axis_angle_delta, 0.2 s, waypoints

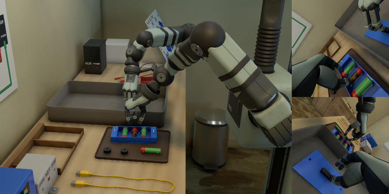R 458 -242 60, 0 0 -100, 21 98 0, 25, tips 12 21 105, 20 58 106, 6 58 105, -9 34 56. L 455 -67 71, -1 0 -100, -100 7 1, 11, tips 13 -23 104, 13 -56 105, 5 -37 62, -8 -34 56. Base. Camera 470 987 630, -5 -91 -40, -100 5 1

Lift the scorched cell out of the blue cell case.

right position: 0.0 0.0 0.0; thumb: 0.0 -0.1 0.0; index: 0.0 0.0 0.0; middle: 0.0 0.0 0.0; ring: 0.0 0.0 0.0
left position: 0.1 0.0 -1.5; gripper: 1.1; thumb: 0.0 0.0 0.0; index: 0.0 -0.1 0.1; middle: 0.0 0.0 0.0; ring: 0.1 0.0 0.0
base: 0.0 0.0 0.0
